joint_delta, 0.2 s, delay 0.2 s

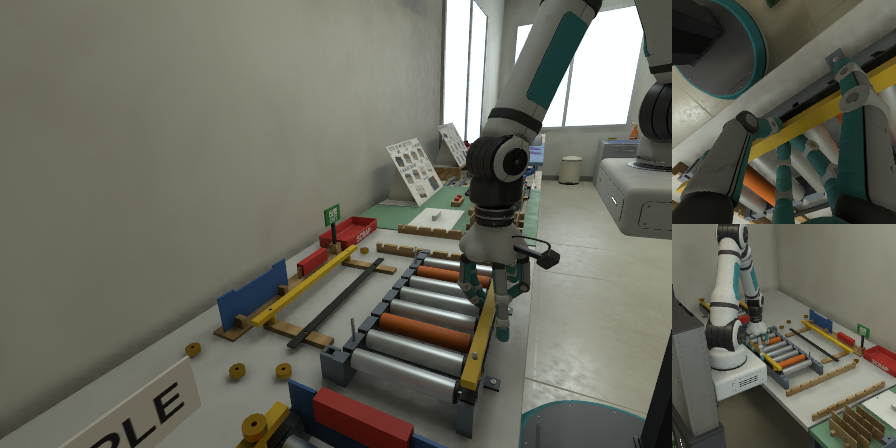R joints -46 27 126 1 28 46, 341 298 85, -2 -2 -100, 100 0 -2, 13, tips 0 -16 145, 89 -29 145, 8 12 145, -8 11 146, -96 -31 143. Torso joints 717. Base. Camera 294 873 421, 50 -81 -31, -86 -50 -8

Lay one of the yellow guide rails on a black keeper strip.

R500500500500500500505t500497500i500500500m503502500r498502500l500500500 B500500500
